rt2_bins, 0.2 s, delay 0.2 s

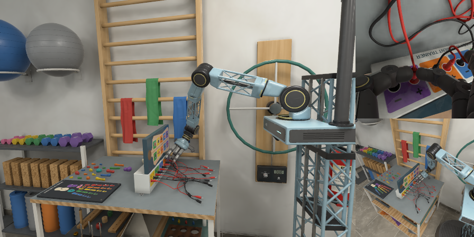R 748 -314 864, 53 35 -77, 1 91 42, 4, tips 0 -15 159, 30 95 176, 0 12 161, -30 94 176. Camera 542 1211 1394, 10 -98 -15, -99 -10 -4

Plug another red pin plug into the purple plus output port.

0 128 128 128 128 128 128 255 128 131 126 128 128 128 128 124 124 128 128 128
